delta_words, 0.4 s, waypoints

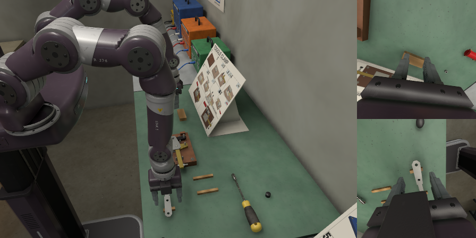R -73 699 520, 1 100 0, -99 1 -12, 63. L -59 676 1039, 0 100 -1, -40 1 92, 36. Base. Camera 758, -3 59 80, 100 6 0

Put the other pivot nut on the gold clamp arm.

R right 0 L right 1 away 65 ccw 43 open 8 B500500500
